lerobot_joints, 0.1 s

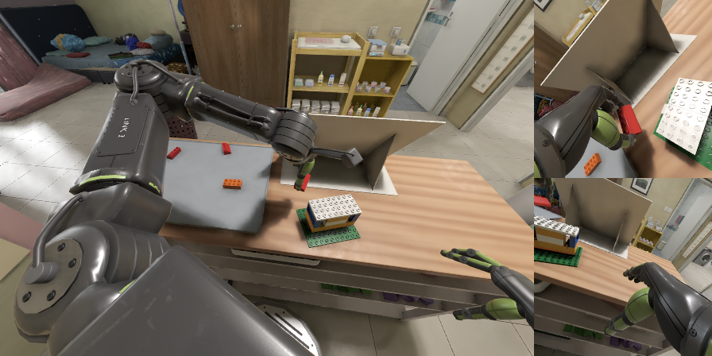R joints -13 57 12 132 -110 53 -166, 391 -241 72, 15 39 -91, 91 31 28, 96, tips 15 -12 123, 21 106 124, 4 106 125, -13 107 122, -28 104 102. L joints 109 46 -102 129 63 -85 95, 434 149 141, 1 0 -100, -99 -15 -1, 39, tips 15 -9 124, 15 -81 125, 6 -45 63, -10 -43 56, -22 -42 51. Torso joints 339. Base. Head 33 47. Camera 88 44 508, 57 38 -73, 55 -84 0
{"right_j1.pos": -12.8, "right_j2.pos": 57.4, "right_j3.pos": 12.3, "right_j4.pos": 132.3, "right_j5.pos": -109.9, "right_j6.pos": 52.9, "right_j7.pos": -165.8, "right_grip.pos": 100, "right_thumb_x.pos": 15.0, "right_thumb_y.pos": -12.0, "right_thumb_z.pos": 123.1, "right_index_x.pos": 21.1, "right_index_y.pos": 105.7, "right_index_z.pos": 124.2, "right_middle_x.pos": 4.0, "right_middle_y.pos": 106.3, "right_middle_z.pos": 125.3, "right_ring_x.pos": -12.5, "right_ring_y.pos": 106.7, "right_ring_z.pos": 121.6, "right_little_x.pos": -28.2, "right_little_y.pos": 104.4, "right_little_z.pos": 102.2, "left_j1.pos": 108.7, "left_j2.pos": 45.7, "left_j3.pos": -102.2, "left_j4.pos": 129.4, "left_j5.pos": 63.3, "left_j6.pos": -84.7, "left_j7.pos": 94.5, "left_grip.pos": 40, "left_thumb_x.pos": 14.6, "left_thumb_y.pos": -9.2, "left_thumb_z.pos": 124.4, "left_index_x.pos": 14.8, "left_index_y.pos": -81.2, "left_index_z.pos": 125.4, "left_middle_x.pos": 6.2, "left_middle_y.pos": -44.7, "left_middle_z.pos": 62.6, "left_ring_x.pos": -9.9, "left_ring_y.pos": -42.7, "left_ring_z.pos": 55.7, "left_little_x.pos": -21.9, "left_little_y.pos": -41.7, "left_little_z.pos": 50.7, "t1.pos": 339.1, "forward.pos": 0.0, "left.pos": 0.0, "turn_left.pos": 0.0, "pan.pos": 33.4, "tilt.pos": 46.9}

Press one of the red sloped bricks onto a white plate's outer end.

{"right_j1.pos": -13.1, "right_j2.pos": 57.1, "right_j3.pos": 12.2, "right_j4.pos": 132.1, "right_j5.pos": -110.1, "right_j6.pos": 52.6, "right_j7.pos": -166.2, "right_grip.pos": 100, "right_thumb_x.pos": 14.9, "right_thumb_y.pos": -12.0, "right_thumb_z.pos": 123.1, "right_index_x.pos": 21.1, "right_index_y.pos": 105.6, "right_index_z.pos": 124.3, "right_middle_x.pos": 3.9, "right_middle_y.pos": 106.3, "right_middle_z.pos": 125.3, "right_ring_x.pos": -12.6, "right_ring_y.pos": 106.7, "right_ring_z.pos": 121.6, "right_little_x.pos": -28.2, "right_little_y.pos": 104.3, "right_little_z.pos": 102.2, "left_j1.pos": 109.5, "left_j2.pos": 26.6, "left_j3.pos": -102.1, "left_j4.pos": 118.9, "left_j5.pos": 70.1, "left_j6.pos": -94.4, "left_j7.pos": 115.4, "left_grip.pos": 24, "left_thumb_x.pos": 17.2, "left_thumb_y.pos": -40.3, "left_thumb_z.pos": 118.4, "left_index_x.pos": 18.1, "left_index_y.pos": -50.3, "left_index_z.pos": 118.6, "left_middle_x.pos": 6.2, "left_middle_y.pos": -44.7, "left_middle_z.pos": 62.5, "left_ring_x.pos": -10.0, "left_ring_y.pos": -43.0, "left_ring_z.pos": 55.2, "left_little_x.pos": -21.3, "left_little_y.pos": -41.2, "left_little_z.pos": 51.0, "t1.pos": 341.7, "forward.pos": -0.1, "left.pos": 0.0, "turn_left.pos": 0.0, "pan.pos": 33.3, "tilt.pos": 46.9}
